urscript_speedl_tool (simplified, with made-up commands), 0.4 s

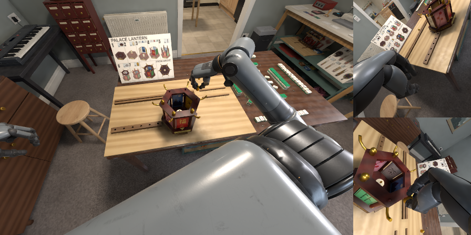R 103 395 429, 4 98 21, -95 -3 31, 8, tips 16 33 124, 24 58 126, 6 57 124, -14 43 57. L -494 381 126, 0 100 1, -46 1 -89, 20, tips 16 -29 123, 25 -65 124, 6 -65 125, -13 -40 66. Base. Head -27 58. Camera 646, 0 84 54, 100 0 0

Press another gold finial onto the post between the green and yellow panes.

right: speedl(in_tool([0.042, -0.020, 0.029, 0.01, -0.02, 0.00]), a=5)
right: rq_move(255)
right: set_thumb([0.000, 0.000, 0.000])
right: set_index([0.000, 0.000, 0.000])
right: set_middle([0.000, 0.000, 0.000])
right: set_ring([0.000, 0.000, 0.000])
left: speedl(in_tool([0.000, 0.000, 0.000, 0.00, 0.00, 0.00]), a=5)
left: rq_move(203)
left: set_thumb([0.000, 0.000, 0.000])
left: set_index([0.000, 0.000, 0.000])
left: set_middle([0.000, 0.000, 0.000])
left: set_ring([0.000, 0.000, 0.000])
set_base([0.000, 0.000, 0.000])
set_head([0.00, 0.00])
